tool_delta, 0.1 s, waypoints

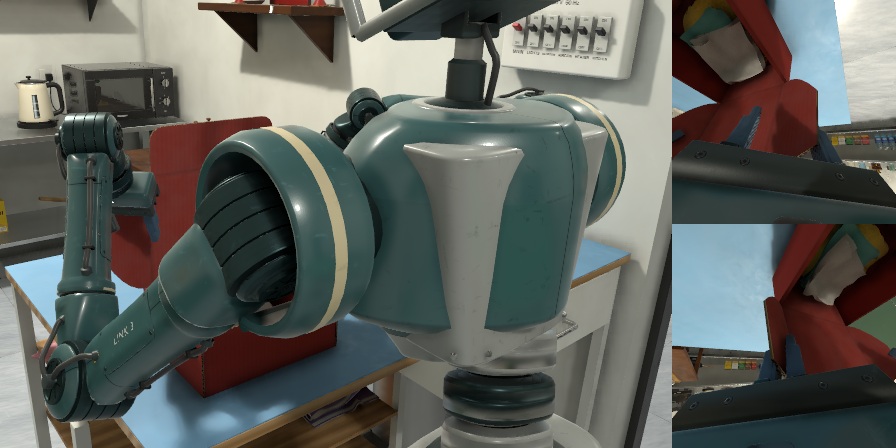R -62 340 1096, -57 82 11, -19 0 -98, 8. L -306 339 895, 0 82 57, -100 -2 1, 62. Base. Camera 570, 1 33 94, 100 -3 0

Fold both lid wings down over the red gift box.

R500500500500499499497 L499500500501500501499 B500500500
